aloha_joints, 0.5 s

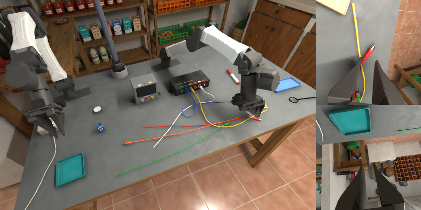R joints -2 -9 117 22 90 -2, 450 -312 154, 76 -2 -64, 0 100 -3, 19. L joints -11 58 42 59 84 -116, 646 439 35, 36 -3 -93, 89 -27 36, 28. Camera 872 -115 599, -63 26 -73, 44 90 -6
[-0.196, 1.018, 0.728, 1.034, 1.472, -2.027, 0.37, -0.029, -0.152, 2.047, 0.376, 1.566, -0.042, 0.26]

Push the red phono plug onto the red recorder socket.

[-0.205, 1.048, 0.715, 1.014, 1.465, -2.040, 0.31, -0.029, -0.152, 2.047, 0.376, 1.566, -0.042, 0.26]
